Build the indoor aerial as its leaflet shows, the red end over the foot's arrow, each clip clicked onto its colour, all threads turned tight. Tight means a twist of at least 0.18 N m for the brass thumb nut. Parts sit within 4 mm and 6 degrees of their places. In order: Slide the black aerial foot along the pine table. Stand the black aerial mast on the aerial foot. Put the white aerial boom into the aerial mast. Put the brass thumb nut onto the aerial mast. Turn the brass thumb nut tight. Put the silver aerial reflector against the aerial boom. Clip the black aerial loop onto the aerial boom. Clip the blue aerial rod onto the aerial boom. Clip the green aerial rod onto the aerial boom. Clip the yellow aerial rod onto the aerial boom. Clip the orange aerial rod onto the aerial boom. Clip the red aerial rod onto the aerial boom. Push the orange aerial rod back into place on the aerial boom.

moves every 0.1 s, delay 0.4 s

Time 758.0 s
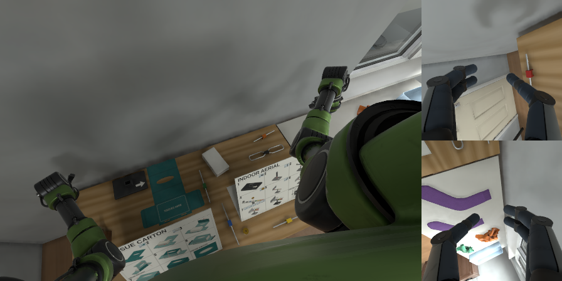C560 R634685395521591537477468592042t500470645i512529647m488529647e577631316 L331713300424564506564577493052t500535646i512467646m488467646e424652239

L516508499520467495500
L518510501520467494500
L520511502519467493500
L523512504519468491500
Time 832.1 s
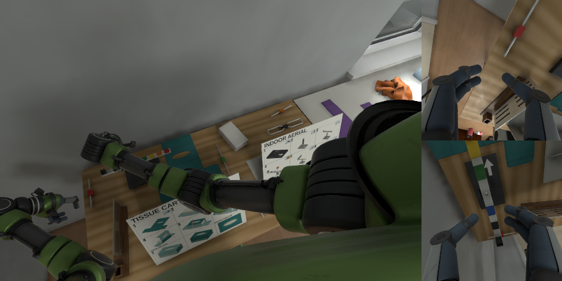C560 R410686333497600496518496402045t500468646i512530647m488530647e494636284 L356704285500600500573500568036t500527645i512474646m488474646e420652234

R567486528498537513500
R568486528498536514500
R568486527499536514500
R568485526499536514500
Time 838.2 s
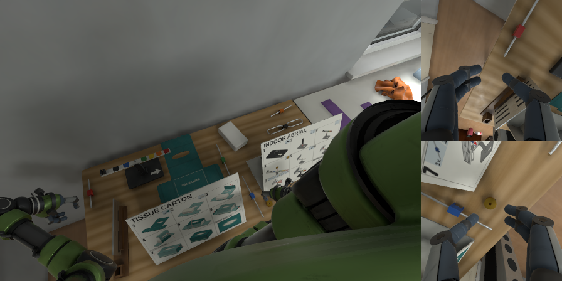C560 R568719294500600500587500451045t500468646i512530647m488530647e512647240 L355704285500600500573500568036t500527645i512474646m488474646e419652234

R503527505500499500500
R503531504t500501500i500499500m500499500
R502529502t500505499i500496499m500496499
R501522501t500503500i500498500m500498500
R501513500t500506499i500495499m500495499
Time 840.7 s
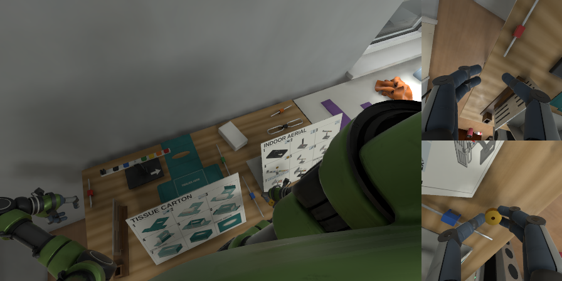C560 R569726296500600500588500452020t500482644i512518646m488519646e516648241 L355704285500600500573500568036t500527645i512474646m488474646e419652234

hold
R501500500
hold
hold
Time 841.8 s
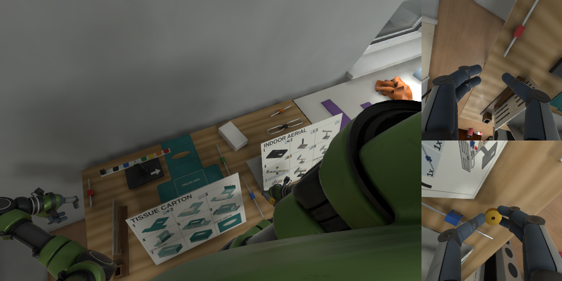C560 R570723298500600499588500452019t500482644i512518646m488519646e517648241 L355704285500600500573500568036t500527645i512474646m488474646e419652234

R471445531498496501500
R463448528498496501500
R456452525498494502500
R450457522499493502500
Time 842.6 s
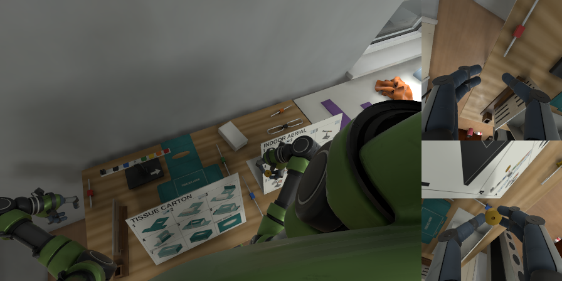C560 R559690318500600492590497458019t500482644i512518646m488519646e536653242 L355704285500600500573500568036t500527645i512474646m488474646e419652234

R432490511500486504500t500512496i500488495m500487495
R431499511501484503500
R431505510501482502500
R431511511502480501500
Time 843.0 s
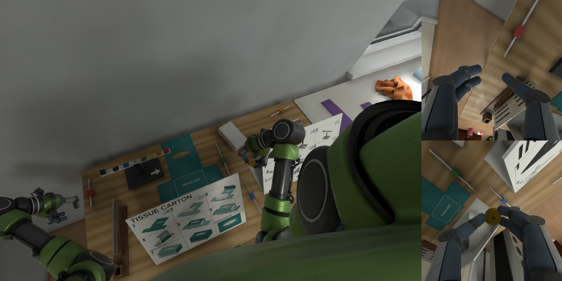C560 R540677325499600491594498466019t500482644i512518646m488519646e543654246 L355704285500600500573500568036t500527645i512474646m488474646e419652234

R431514511502479500500
R432517510502477499500
R433517510502477498500
R435517509502476497500
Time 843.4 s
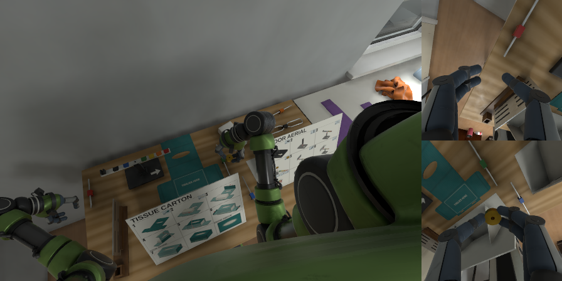C560 R515675330498600491599501485019t500482645i512517645m488518646e547655255 L355704285500600500573500568036t500527645i512474646m488474646e419652234

R436515509503476497500
R438513507503476497500
R440510505503476497500
R442507504502476497500
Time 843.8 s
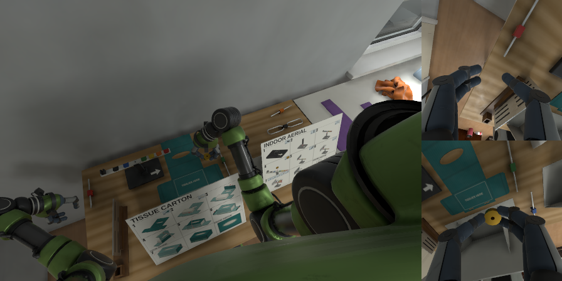C560 R492679333502600493599499510019t500481645i512517645m488518646e543655266 L355704285500600500573500568036t500527645i512474646m488474646e419652234

R443505502502476497500
R445502501502476498500
R446500499502475498500
R448497499502475498500
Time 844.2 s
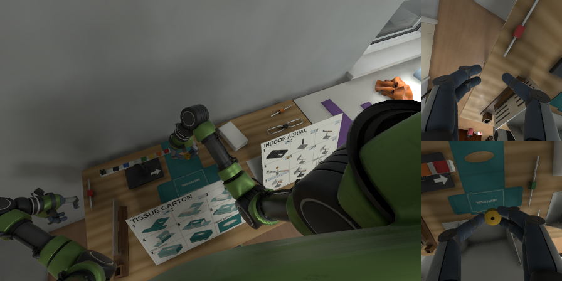C560 R472684336508600497593494537019t500481645i512517645m488518646e533653278 L356704285500600500573500568036t500527645i512474646m488474646e420652234

R450496498502476499500
R452495497501476499500
R454494495500476500500
R457494495499476500500
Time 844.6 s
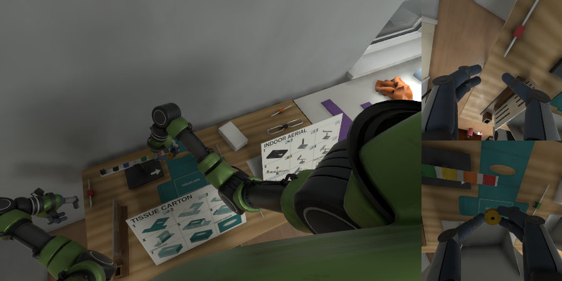C560 R453686337512599501579489561019t500481645i512517645m488518646e520648287 L356704285500600500573500568036t500527645i512474646m488474646e420652234

R459494495499476501500
R463496495499475502500
R465498495498476503500
R470502495497476504500
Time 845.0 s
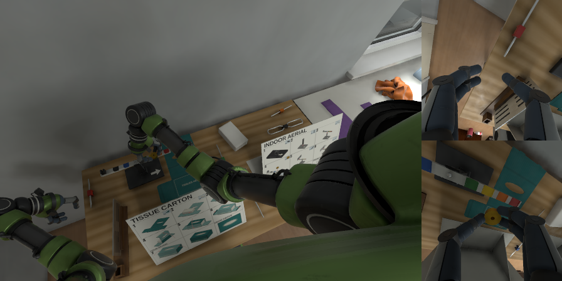C560 R436684337513599506559487580019t500481645i512517645m488518646e506640293 L356704285500600500573500568036t500527645i512474646m488474646e420652233

R475505496496477505500t500511497i500491497m500490497
R482510497496481505500t500513495i500490496m500488496
R489513498497486504500
R495512498t500511496i500492497m500490497
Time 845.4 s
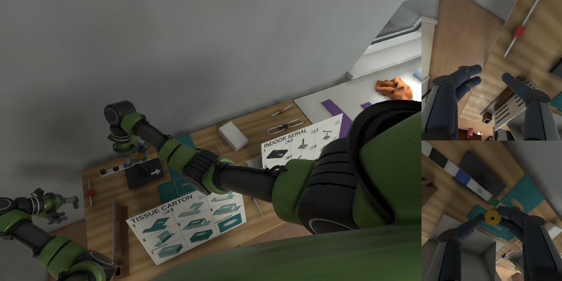C560 R424683336511599508538488592019t500481645i512517645m488518646e494631298 L356704285500600500573500568036t500527645i512474646m488474646e420652233

R499508499t500509497m500492497
R500504499t500508498i500493498
R501501499
hold
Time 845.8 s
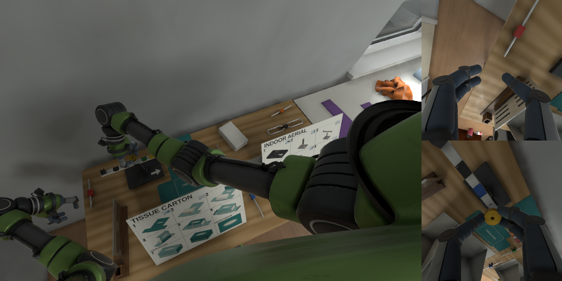C560 R416686335504600506514494599019t500481645i512517645m488518646e487623301 L356704285500600500573500568036t500527645i512474646m488474646e420652233

hold
hold
hold
R502498499
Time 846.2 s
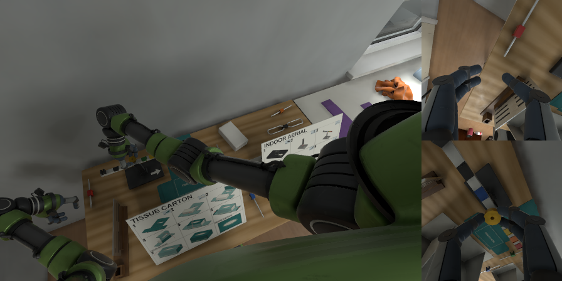C560 R415689335503600505510495599020t500481645i512517645m488518646e486621301 L356704285500600500573500568036t500527645i512474646m488474646e420652233

hold
hold
R502498499
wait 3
R503503501497500502500t500510497i500494498m500493498
R504507503495500504500
R504510503495500504500
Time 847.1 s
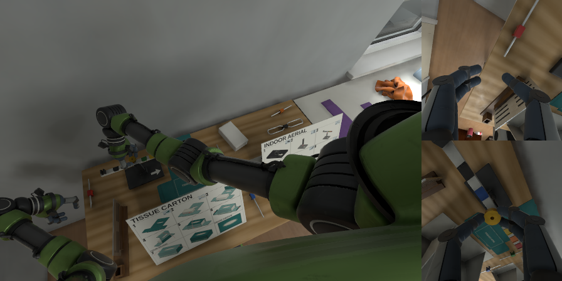C560 R415689335502600505510495599020t500480645i512517645m488518646e487622301 L356704285500600500573500568036t500527645i512474646m488474646e420652233

R503510502
R502508500
hold
hold
R502500499i500492497m500492497
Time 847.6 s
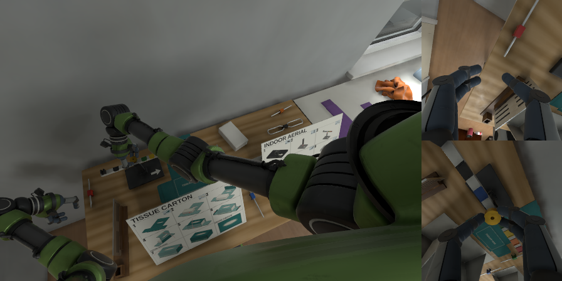C560 R415690335500600502510498599020t500481645i512517645m488518646e487621303 L356704285500600500573500568036t500527645i512474646m488474646e420652234

Rt500509497i500493498m500492498
hold
hold
R502498499500501500500t500508497m500493498
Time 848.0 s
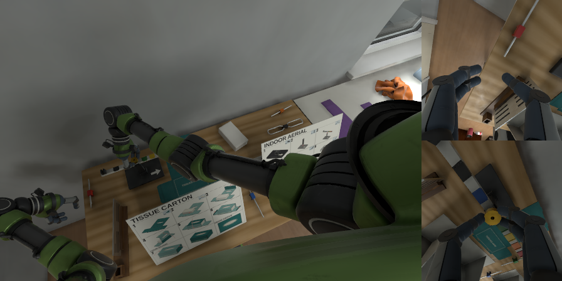C560 R415693336499600500510500600020t500481645i512517646m488518646e487621303 L356704285500600500573500568036t500527645i512474646m488474646e420652233

R502496500500505499500i500494498
R501496500500521499500t500507498m500494498
R501496500500540499500
R501497500500554500500m500493498
R502497499500561501500i500495498m500494498
R502497499500562501500
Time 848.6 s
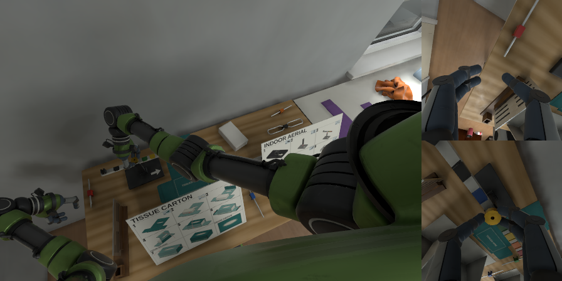C560 R415693336499600500513500599020t500481645i512518646m488518646e487621303 L356704285500600500573500568036t500527645i512474646m488474646e420652233

R501497499500563501500t500508497i500494498m500493498
R501498499500563501500t500509497i500493498
R501498499500563501500t500510496i500492497m500491497
R501498499500563501500
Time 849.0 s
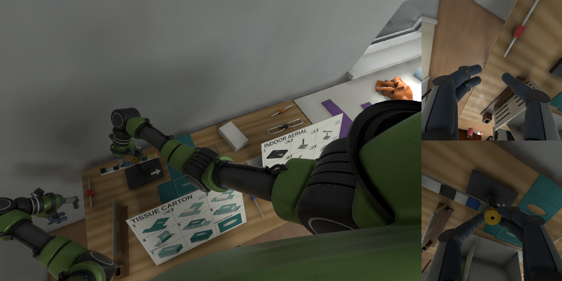C560 R415693336500600501566499575020t500481645i512518646m488518646e495631298 L356704285500600500573500568036t500527645i512474646m488474646e420652233

R501498499500559501500t500508498i500494498m500493498
R500498499500543501500t500502499i500498499m500498499
Rt500499500i500501500m500501500
R501498499500509501500t500498500i500502500m500502500
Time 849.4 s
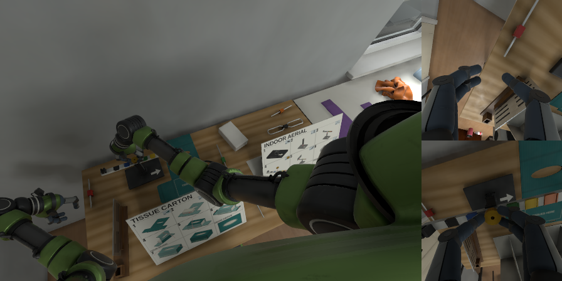C560 R415692336501600500599499513020t500481645i512518646m488518646e503640290 L356704285500600500573500568036t500527645i512474646m488474646e420652233

Rt500497500i500503500m500503500
Rt500496500i500504500m500504500
Rt500497500
R501500499
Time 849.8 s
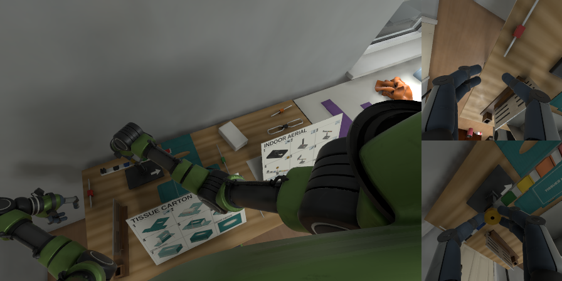C560 R415692336500600500595500468023t500479645i512519646m488519646e506642286 L356704285500600500573500568036t500527645i512474646m488474646e420652234

Rt500499500
Ri500501500m500501500
Rt500499500
Ri500501501
